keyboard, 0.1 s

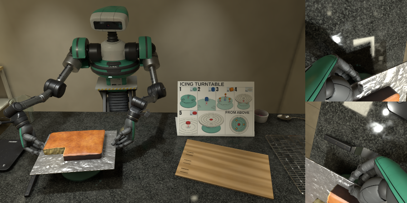R -487 677 812, 91 26 -33, -33 93 -15, 0, tips 17 42 124, 26 59 126, 4 54 126, -13 51 122, -26 51 109. L -174 678 843, -78 23 -59, -32 -95 5, 0, tips 16 -41 124, 20 -57 126, 4 -54 126, -13 -51 122, -28 -52 110. Base. Camera 787, 0 48 88, 100 0 0

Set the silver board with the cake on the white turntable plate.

R> z2 thumb 0 -1 0 index 1 1 0 L> z2 thumb 0 1 0 middle 0 -1 0 ring 0 -1 0 little 0 -1 0
